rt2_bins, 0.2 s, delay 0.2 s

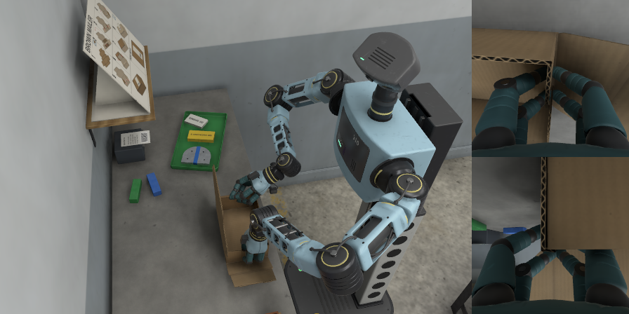R 445 -109 69, 83 -1 -56, 1 100 0, 3, tips 18 -11 128, 19 8 127, -19 10 135, -19 4 128. L 443 108 26, 16 -9 -98, 1 100 -9, 0, tips 18 8 131, 19 -6 128, -19 -3 130, -19 9 130. Base. Camera 624 830 1249, -13 -69 -72, -98 20 -1

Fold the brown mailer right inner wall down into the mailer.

0 128 119 128 128 128 128 255 128 128 128 128 128 128 128 128 128 128 128 128 128 119 128 128 128 128 255 128 128 128 128 128 128 128 128 128 128 128 128 128 128 128
